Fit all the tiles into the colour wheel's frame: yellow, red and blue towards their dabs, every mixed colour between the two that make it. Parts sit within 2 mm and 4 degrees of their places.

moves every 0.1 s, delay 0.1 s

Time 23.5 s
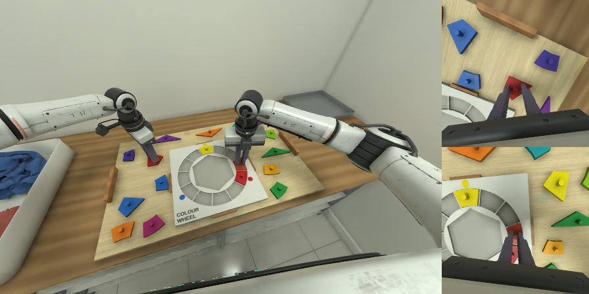C547 R518621337500600500600500505012e585560303 L428622344500600500425500566029e394536279

hold
hold
hold
R500497500 L500497500
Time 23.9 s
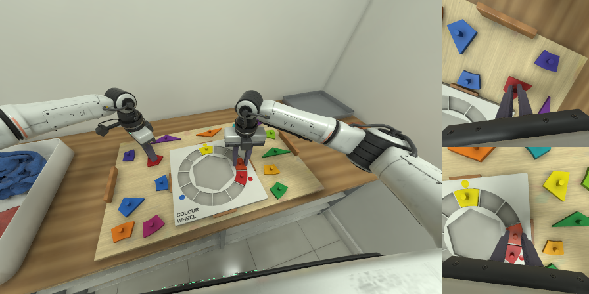C547 R518621337500600500600500505032e585560303 L428622344500600500425500566012e394536279

R500493500 L500491500e499492500
R502488500 L503483500500503500500
R504483501500502500500 L507477498500507500500
R507482503500504500500 L515477496500515500500
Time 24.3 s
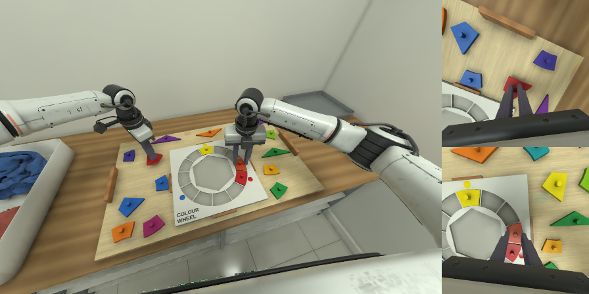C547 R518617337500600500600500505032e585558303 L429617344500600500427500569012e394532279

R511486505500506500500 L524482494500525500500
R516492507500508501500 L532489492500534501500
R519496508500510500500 L538496491500540501500
R520499508500511500500 L541499490499542500500
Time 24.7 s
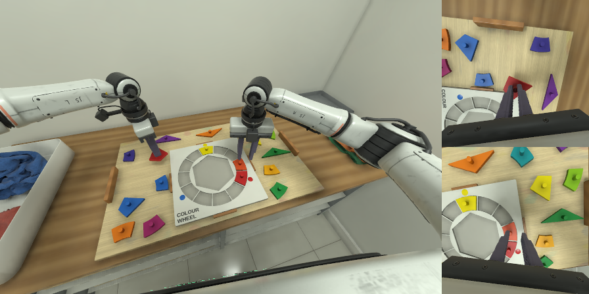C547 R524612339500600500600501494032e590556302 L440611341499600501463499593012e398530281

R520501509500512500500 L542500489499543499500
R521501509500511500500 L542500489500544499500
R521500509500511500500 L542501490500544500500e522497511
R521500509500512500500 L542501490500543500500e525498512
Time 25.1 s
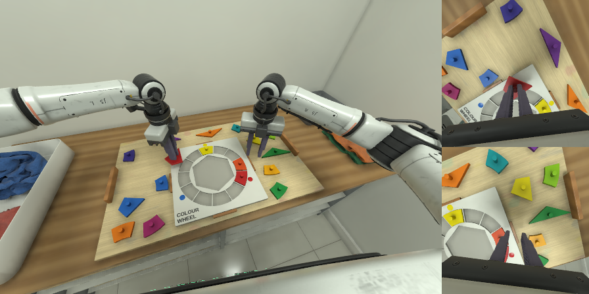C547 R533612343500600500597500477032e595556300 L459610336500600500528500596012e406530286

R520500508500511500500 L541500490500543500500
R520500508500511500500 L541500490500544500500
R520500509500511500500 L541500490500544500500
R521500509500511500500 L541500490500543500500
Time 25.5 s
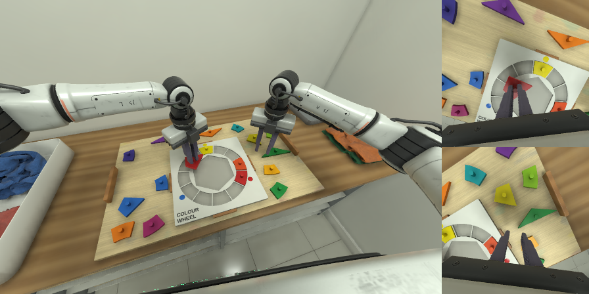C547 R541612347499600500593501462032e598555298 L475610333500600500577500564012e415530290

R520500509500511499500 L541501490500543500500
R520501509500511499500 L538504491500539500500
R520503509500511500500 L531508492500533499500
R519504508500511500500 L522511494500524499500
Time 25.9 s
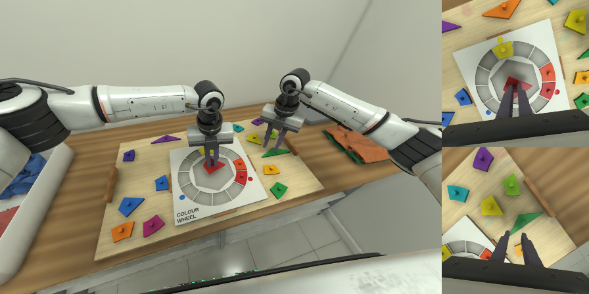C547 R551612351500600500583500445032e602555296 L495612328499600500600501499012e430533294

R517505507501509500500 L513514497500514500500
R513504506501507500500 L506513499500506500500
R509503504500505500500 L502509500
R505502502 L500505500
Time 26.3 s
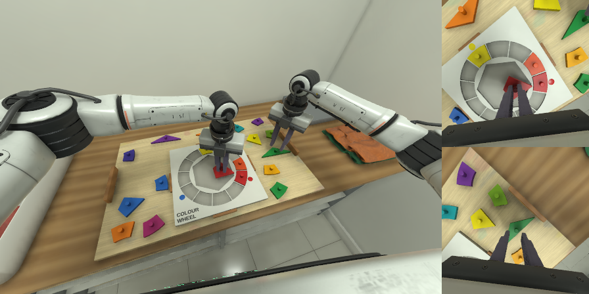C547 R558614354499600500576501435032e604555295 L500617327500600500598500480012e433536294

L499502500500500500500
hold
hold
R499506500 L500502500
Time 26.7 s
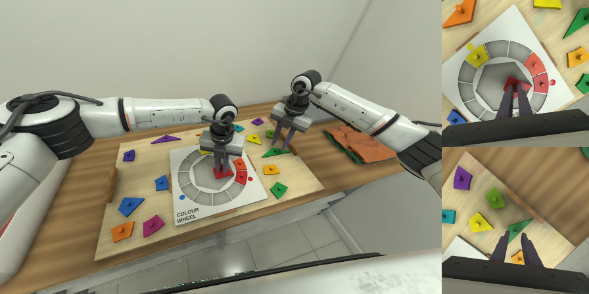C547 R559614354500600500575501434032e604555295 L500618327500600500598500480012e433536294

R499512500 L500503500
R499516500 L500505500
R499515501 L500505500
R500511500500501500500 L500505500
